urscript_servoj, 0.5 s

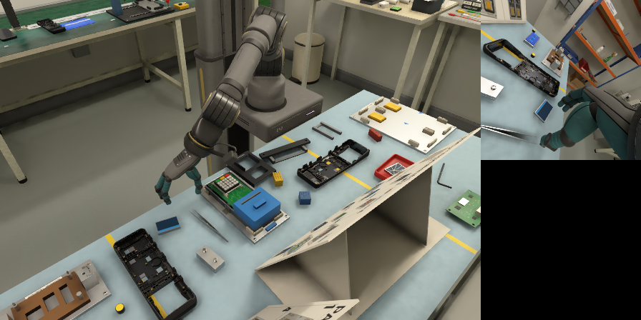R joints 41 42 -21 68 -19 50 62, 329 -511 83, -1 1 -100, -30 -95 0, 57, tips 13 5 105, 18 74 105, 3 74 105. Torso joints 442. Base. Camera 833 -751 637, -59 48 -64, 64 77 -2
servoj([0.7236, 0.7375, -0.3711, 1.1897, -0.3380, 0.8777, 1.0907])
rq_move(75)
set_thumb([0.013, 0.005, 0.105])
set_index([0.018, 0.074, 0.105])
set_middle([0.003, 0.074, 0.105])
set_torso([0.442])
set_base([0.000, 0.000, 0.0000])

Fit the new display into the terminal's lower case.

servoj([0.8384, 0.9496, -0.3494, 0.9530, -0.2846, 0.8680, 1.0463])
rq_move(74)
